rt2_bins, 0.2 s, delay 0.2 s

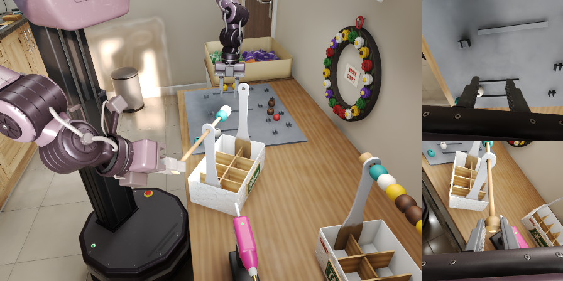R 553 -261 271, 24 74 -64, 88 11 45, 23. L 347 322 123, 4 -20 -98, 89 45 -6, 42. Base. Camera 874 -604 656, -46 68 -57, 85 53 -5

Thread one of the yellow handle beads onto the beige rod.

0 128 128 128 128 128 128 224 115 170 112 174 148 122 157 128 128 128
